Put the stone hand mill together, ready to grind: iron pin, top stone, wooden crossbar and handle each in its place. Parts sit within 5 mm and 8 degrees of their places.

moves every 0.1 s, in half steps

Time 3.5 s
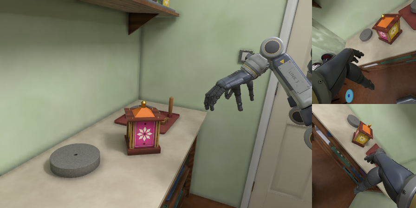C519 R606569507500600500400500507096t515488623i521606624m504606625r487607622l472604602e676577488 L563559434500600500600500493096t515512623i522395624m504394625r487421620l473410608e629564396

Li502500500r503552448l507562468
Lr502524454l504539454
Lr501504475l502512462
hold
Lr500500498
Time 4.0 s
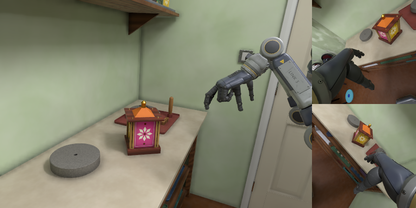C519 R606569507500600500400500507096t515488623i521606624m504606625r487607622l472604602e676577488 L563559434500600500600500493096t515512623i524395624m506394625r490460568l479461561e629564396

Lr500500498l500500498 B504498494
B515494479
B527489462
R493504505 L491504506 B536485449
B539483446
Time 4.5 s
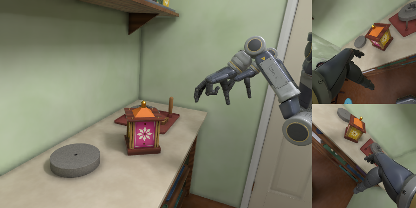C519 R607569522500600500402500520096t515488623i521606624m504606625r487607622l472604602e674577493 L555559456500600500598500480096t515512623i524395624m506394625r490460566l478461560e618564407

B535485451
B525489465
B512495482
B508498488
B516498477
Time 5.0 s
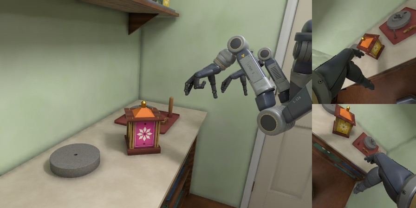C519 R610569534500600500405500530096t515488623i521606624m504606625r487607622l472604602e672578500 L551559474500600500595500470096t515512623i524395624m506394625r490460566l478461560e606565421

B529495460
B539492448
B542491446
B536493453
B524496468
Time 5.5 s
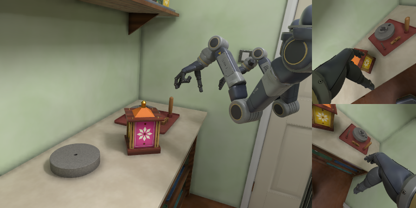C519 R611571555501600499412501547096t515488623i521606624m504606625r487607622l472604602e669577507 L542561507501600499588499453096t515512623i524395624m506394625r490460566l478461560e589564442

B511498485
B508500488
B518501475
B532501457
B540501447
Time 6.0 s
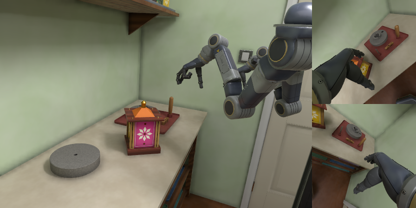C519 R618568560499600500417499556096t515488623i521606624m504606625r487607622l472604602e667577510 L544558519499600500583501444096t515512623i524395624m506394625r490460566l478461560e582564452

B541501447
B535501455
B523501470
hold
hold
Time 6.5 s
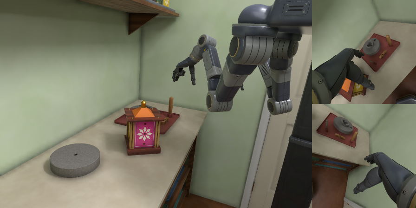C519 R620569570500600499425500566096t515488623i521606624m504606625r487607622l472604602e663578513 L542559539500600499575500434096t515512623i524395624m506394625r490460566l478461560e571564468

hold
hold
hold
hold
hold
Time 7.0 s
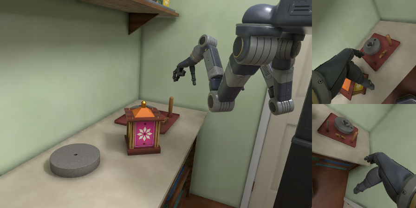C519 R619570570500600499424501565096t515488623i521606624m504606625r487607622l472604602e664577513 L541560538500600500576500435096t515512623i524395624m506394625r490460566l478461560e571564468

hold
hold
hold
R499500498 L499500498
R497508499e501508502 L497508499e498508501
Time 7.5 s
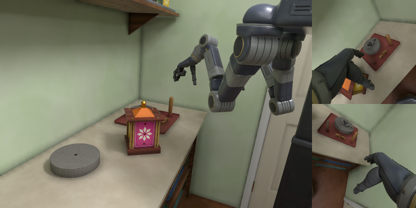C519 R620569570500600500424500566096t515488623i521606624m504606625r487607622l472604602e664577513 L542559538500600500575500434096t515512623i524395624m506394625r490460566l478461560e571564468

R499520498e501522502 L499520498e500522500
R501534497e501534502 L500534496e500534500
R500544496e496542495 L500544496e501542497
R500550496e491546488 L501550497e500546496
R501546497e493544492 L501548497e500544496
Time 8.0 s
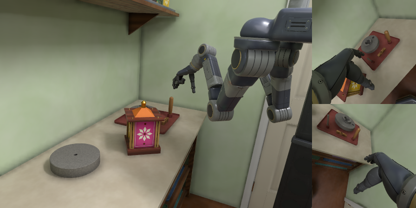C519 R620580570500600500424500565096t515488623i521606624m504606625r487607622l472604602e662587511 L542570538500600500576500434096t515512623i524395624m506394625r490460566l478461560e572574467

R501540497e500540500 L499540498e500540500
R499538498e503538503 L499536498e499538503
R499536498e501538504 L501536497e499538503
R500536496e501538504 L500536496e501538502
R500536496e501540502 L500536496e501540502
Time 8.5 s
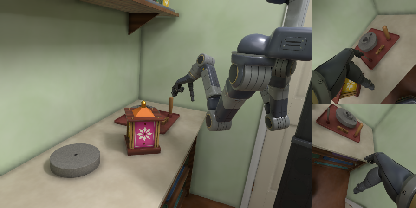C519 R620593570500600500424500565096t515488623i521606624m504606625r487607622l472604602e662599511 L542583538500600500576500434096t515512623i524395624m506394625r490460566l478461560e572585467

R500538496e501540502 L501538497e498540501
R501538497e501540502 L499538498e498540501
R501536497e504538505 L499536498e499538503
R499526498e513534516 L501526497e499534509
R499512498e512518515 L500512496e500518506
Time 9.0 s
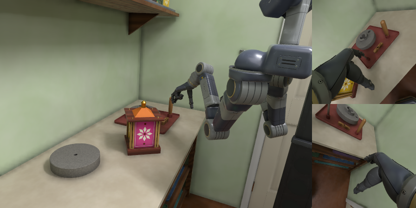C519 R620602570500600500424500565096t515488623i521606624m504606625r487607622l472604602e663609512 L542592538500600500576500434096t515512623i524395624m506394625r490460566l478461560e571596468

hold
hold
hold
hold
L480500508500504500500t500499501i500503501m500502500
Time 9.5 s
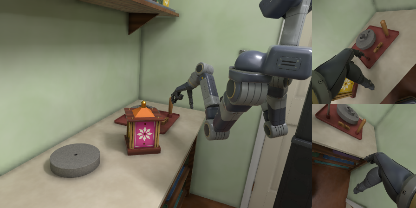C519 R620602570500600500424500565096t515488623i521606624m504606625r487607622l472604602e664610513 L541592538500600500575500434096t515512623i524395624m506394625r490460566l478461560e571597468

L458498519500510500500t500490501i500513501m500510500
L438502527500518500500t500489501i500515501m500512500
L424510532502524499500t500485501i500512500m500512500
R500498496 L419516534502528499500t500487500i500510499m500512500
L421522534503530501500t500487500i500511500m500512500
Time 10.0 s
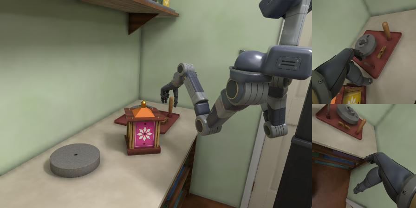C519 R620602570500600500424500565096t515488623i521606624m504606625r487607622l472604602e664610513 L522594547500600499560499420067t515494624i524414625m506411625r490460566l478461560e563593471

L428528531503526501500t500487500i500512500m500512500
L439534526502522499500t500488500i500512500m500512500
L461534515503514501500t500490500i500505500m500512500
L483530505t500493500i500505500m500505500
L496516500t500498500i500503500m500505500
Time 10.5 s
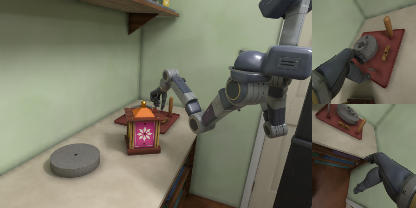C519 R620602570500600500424500565096t515488623i521606624m504606625r487607622l472604602e664610513 L511603552500600500548500412038t515480624i524426625m506427625r490460566l478461560e556590471

L501504497500500500500t500498500
Lt500495499i500503499m500505499l501500499
Lt500498500i500501500m500501500l501500500
Lt500494499i500504500m500503499r500499499l500500499
Lt500501500i500500501m500499500r500499500l500501500
Li500499500l500501500
L500498496r500500501l501500500
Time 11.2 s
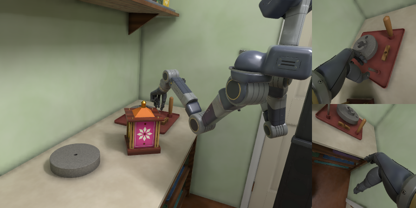C519 R620602570500600500424500565096t515488623i521606624m504606625r487607622l472604602e664610513 L511603552500600500548500412032t515476624i524429625m506430625r490459566l479462560e556591471

hold
Ll500499500
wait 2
L499516498
L499534498t500495500i500502500m500502500r500500498l500500499
L499542498t500498500i500503500r500500499l501500500
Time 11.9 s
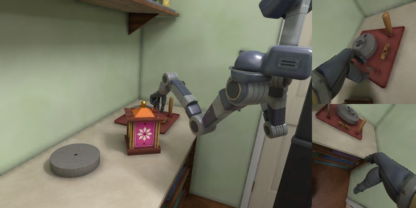C519 R620602570500600500424500565096t515488623i521606624m504606625r487607622l472604602e664610513 L510608552500600500548500412030t515475624i524430625m506430625r490460565l478461559e556592470

L499542498i500501500m500501500
L501542497t500495499i499503499m500503499r500500498l500500498
L501542497t500500501i500501500m501500500r500500501l500501500
L501542497t500496500i500502500m500502500r500500499l500500499
L499540498t500496499i500502500m500502500r500500497l500499498
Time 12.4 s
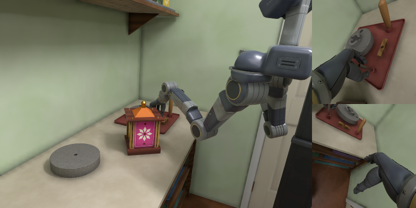C519 R620602570500600500424500565096t515488623i521606624m504606625r487607622l472604602e664610513 L511620552500600500548500412024t515472624i524433625m506432625r490460565l479461558e558596466

L499536498t500499499i500499500m500500501r500500501l500500501
L501526497t500502501i500500501m500500501
L500514496t500504501r500500502l500500502
Li500501500r500500501l500500501
Lt500501500
Lt500496500i500506500m500505500
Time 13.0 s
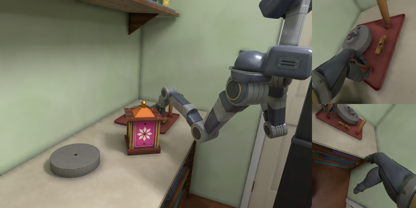C519 R620602570500600500424500565096t515488623i521606624m504606625r487607622l472604602e664610513 L510625552500600500548500412025t515473624i524433625m506433626r490460566l478461560e558597464

Lt500495500i500505500
Li500505500m500506500
Lt500496500i500506500m500506500
Lt500496500m500506500
Lt500496500i500506500m500506500
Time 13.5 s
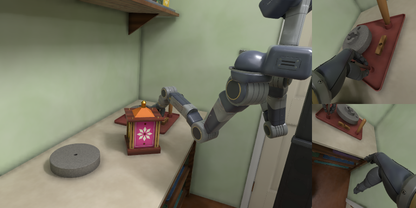C519 R620602570500600500424500565096t515488623i521606624m504606625r487607622l472604602e664610513 L510625552500600500548500412010t515467624i524441626m506442626r490460566l478461560e558597464

Lt500496500i500506500m500506500
Lt500498500i500507499m500506499
Lt500497499i499503499m500501499
Lt501493497i499502498m500501498r500500497l501499498
L501496497
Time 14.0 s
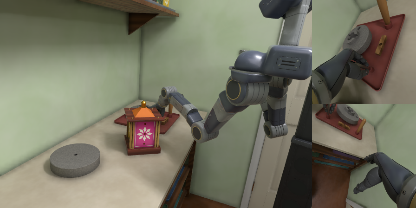C519 R620602570500600500424500565096t515488623i521606624m504606625r487607622l472604602e664610513 L510625552500600500548500412005t515465624i524445626m506446625r490460566l478461559e558597464

L501476497t501491498i499505498m500503499r500500497l501500497
L499454498t501493498r500500497l500500498
L499446498
L501450497t501493498i498507498m500503499r500500497l500500498
L501470497r500500497l500499498
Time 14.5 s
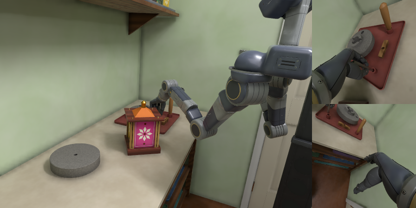C519 R620602570500600500424500565096t515488623i521606624m504606625r487607622l472604602e664610513 L511615552500600500548500412003t515464624i524444626m506447625r490460561l479460556e557595467

Ll501499498
Li499506498r500499498l500499498
hold
L499494496
L496476495r499499499l500500499
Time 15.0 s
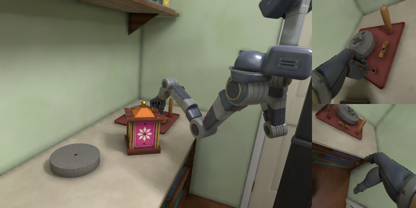C519 R620602570500600500424500565096t515488623i521606624m504606625r487607622l472604602e664610513 L511614552500600500548500412003t515464624i524445626m506447625r490459558l478459553e557594467

L489458494502498499500
L468442489502496499500
L446434483500492500500
L428438477500490500500
L417450475500490500500
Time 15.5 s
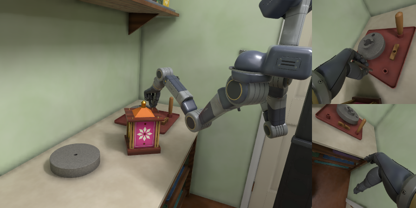C519 R620602570500600500424500565096t515488623i521606624m504606625r487607622l472604602e664610513 L499599549500600500553500415003t515464624i524445626m506447625r490459557l478459552e550587472

L411458471500488500500
L411464466500486500500e461464509
L413470459502486499500e462468502
L414474452503486501500
L415480443501484502500
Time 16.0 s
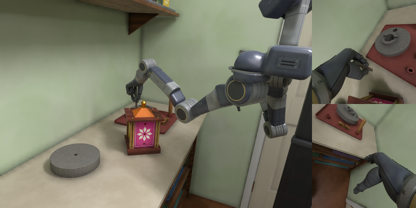C519 R620602570500600500424500565096t515488623i521606624m504606625r487607622l472604602e664610513 L474590540501600501563500423003t515464624i524445626m506447625r490459557l478459552e538578473

L419484437500484500500
L424488433502484499500
L427490430502484499500
L430494427501482502500
L433496423501482502500
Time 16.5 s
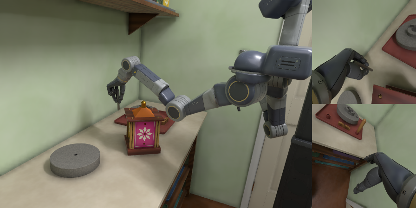C519 R620602570500600500424500565096t515488623i521606624m504606625r487607622l472604602e664610513 L453588521501600502575501434003t515464624i524445626m506447625r490459557l478459552e528575467

L437500422500484500500
L438502419500484500500
L441504416502484499500
L446506414502484499500
L452510411500484500500t502492498i498507498m500502499r500499500
